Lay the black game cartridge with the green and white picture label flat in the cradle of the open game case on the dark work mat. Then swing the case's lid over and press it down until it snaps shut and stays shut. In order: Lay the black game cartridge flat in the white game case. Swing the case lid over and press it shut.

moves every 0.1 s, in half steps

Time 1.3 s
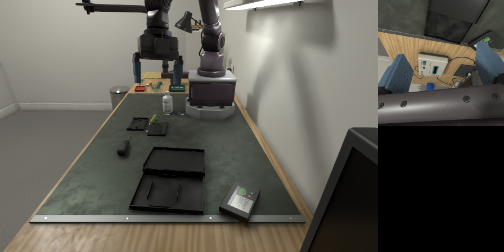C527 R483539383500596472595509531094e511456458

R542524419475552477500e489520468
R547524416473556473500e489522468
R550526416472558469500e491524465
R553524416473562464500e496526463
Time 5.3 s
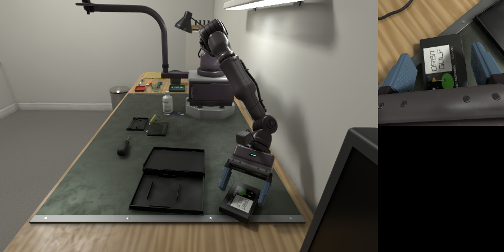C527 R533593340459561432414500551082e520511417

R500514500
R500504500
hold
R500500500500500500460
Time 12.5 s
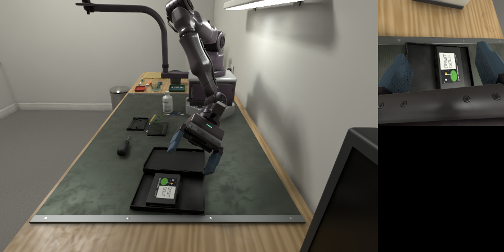C527 R505576351460546421419441506094e495495429

R543504542515504560500e548514471
R539500546518504560500e548514474
R536496549520504559500e547514475
R533490549519504556500e546512480
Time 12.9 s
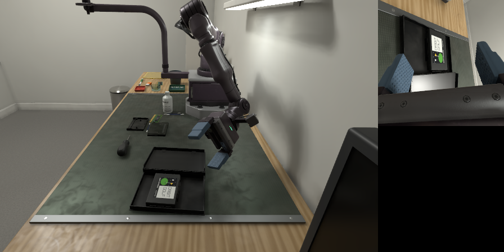C527 R513576361440533427453412498094e506498423

R530488547519504550500e540512483
R526488543517504543500e533512487
R520488535513504536500e528508490
R515490525510502525500e522506493
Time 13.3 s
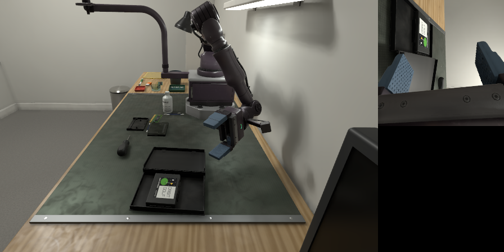C527 R518573370430521432482402488094e513500420

R508494515506502514500e511504497
hold
R500500500499500501500
hold
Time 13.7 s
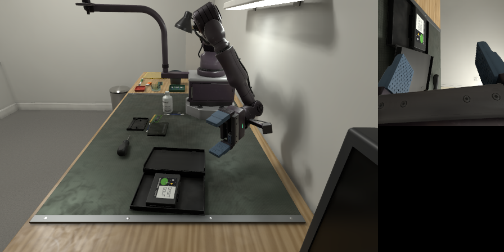C527 R519573371429519432487402487094e515500420

hold
R497494497
R497494494
R497520494
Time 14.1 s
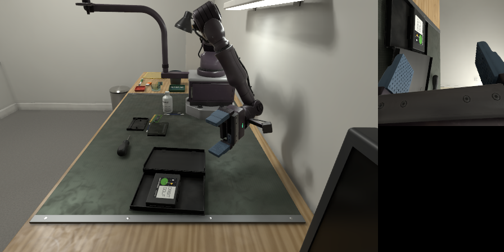C527 R518572370429519432486402487094e515500420

R497550497
R499560499
R500554500
R497540500
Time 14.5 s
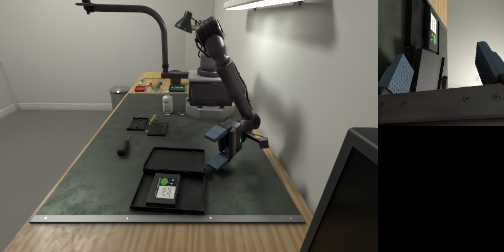C527 R518584370429519432487402487094e517509418

R493524502
R482510502
R473502503
R482492502504500501500
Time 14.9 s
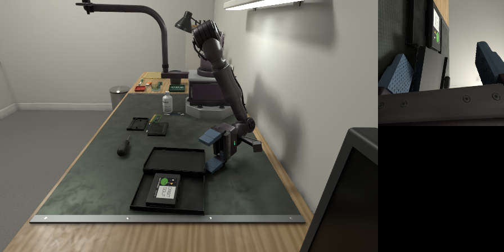C527 R514586371429519432486402487094e515511417

R493484502509498505500
R501482499515496514500
R507484495521494519500
R511484494525490520500
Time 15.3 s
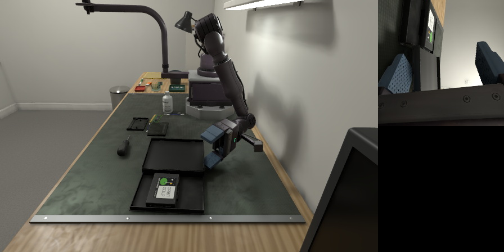C527 R514583370429520432498403474094e516507418

R511482494526486519500
R508478497525482512500
R508476500526478505500
R507474501524474498500
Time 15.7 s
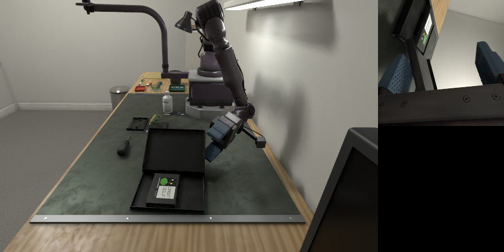C527 R516578370438528427510410457094e517499420

R504472501521474492500
R503468500519474488500
R503462497519474485500
R498458493518476481500
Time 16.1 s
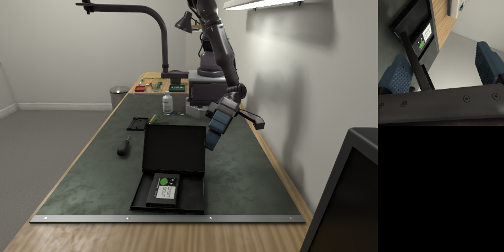C527 R517570369457545422512417446094e511484428

R495458485516480477500e464442554
R490462466513486474500
R484468447509494473497
R479482432503500476500
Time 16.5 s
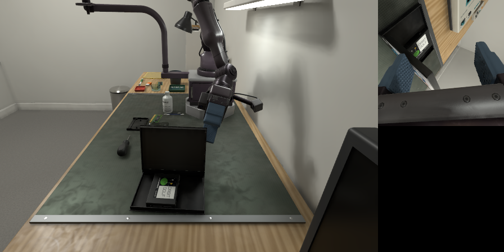C527 R514563361473558423501420439091e504475437

R475496423499502480475
R460518428501504484500
R445536439502502486463
R437552450502500489500
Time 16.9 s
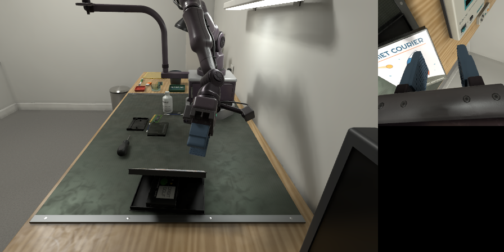C527 R505567346479562424490422439035e500482433

R434560459502498489465
R439564466502500491500
R449566473503500494487
R465568479
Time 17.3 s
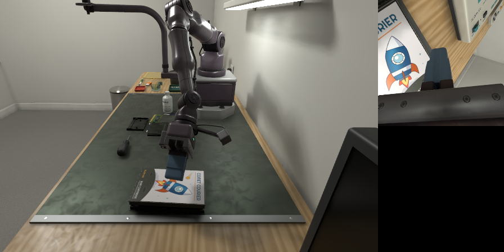C527 R495579339483564425486423437000e494496429

R477566487
R490554493
R497538497
R499528499
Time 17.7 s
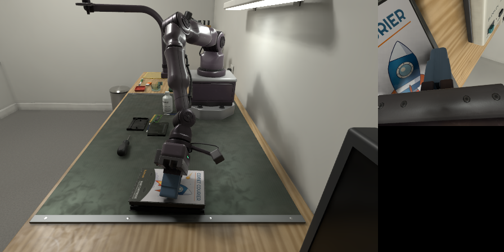C527 R491590336483564425486424437000e492507426

R500524500
R500520500
R501522501
R500520503
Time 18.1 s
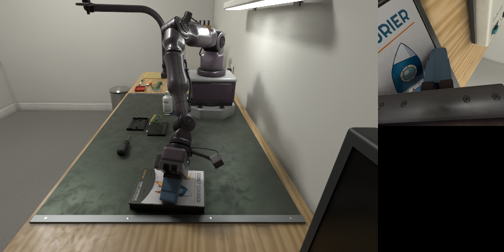C527 R491593336483564425486423438000e491510426

hold
hold
R500496503
R502476504501500499512
R506452508
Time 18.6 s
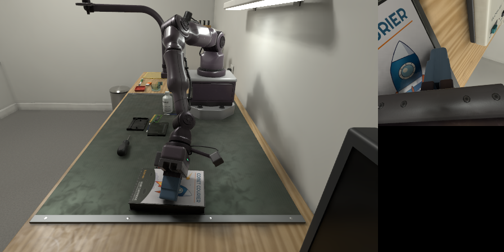C527 R491591337484564425486423437000e491507427

R512436516500500500540
R520442532501500501532e497438524
R529452545500500500540e490444529
R532460551500500500532e494446530
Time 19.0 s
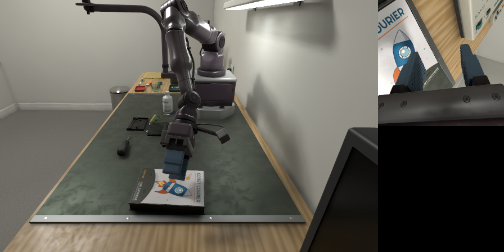C527 R495579343484564425486423437065e491494431

R532462551500500500529e500448527
R527468541e502458524
R518478530e502470518
R512488516e502484510
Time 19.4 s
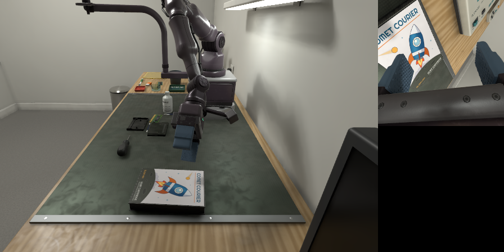C527 R501572353483564425486423438094e491485437

Re500496503
hold
hold
hold
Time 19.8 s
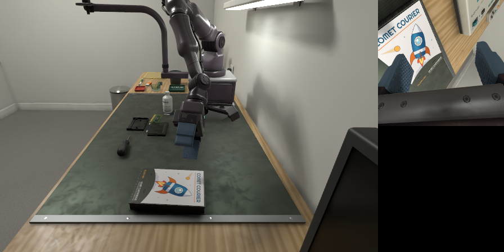C527 R501571353483564425486423437094e491485437

hold
hold
hold
hold
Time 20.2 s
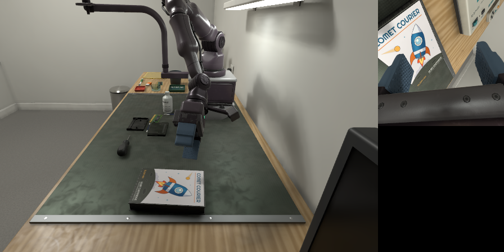C527 R501571353484564425486423437094e491485437

done
